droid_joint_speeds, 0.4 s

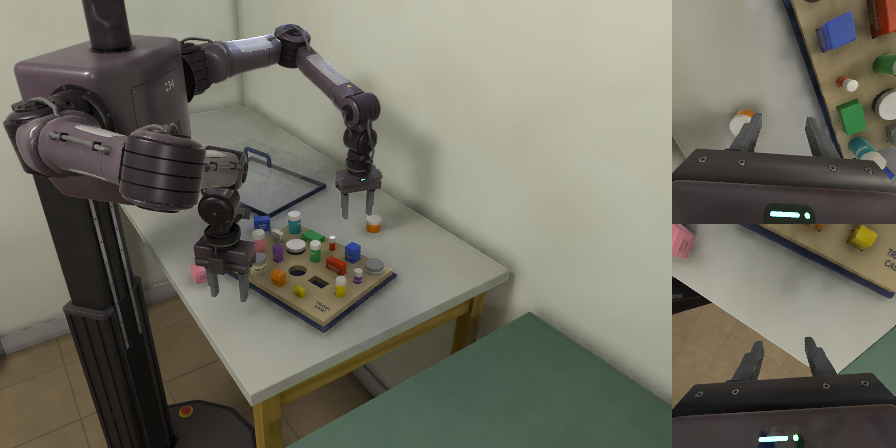R joints 99 27 -118 132 -67 -10 101, 286 -89 102, 0 0 -100, 100 2 0, 53. L joints 98 59 -118 98 -68 1 72, 468 329 93, 0 -1 -100, -83 -56 0, 57. Torso joints 933. Base. Camera 694 -855 771, -20 84 -51, 97 24 2

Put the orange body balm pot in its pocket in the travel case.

[0.02, 0.01, 0.01, 0.01, -0.01, 0.02, 0.01, 0.51, -0.01, -0.08, -0.16, -0.65, 0.12, 0.26, -0.48, 0.48, -0.006, 0.000, 0.000, 0.000]
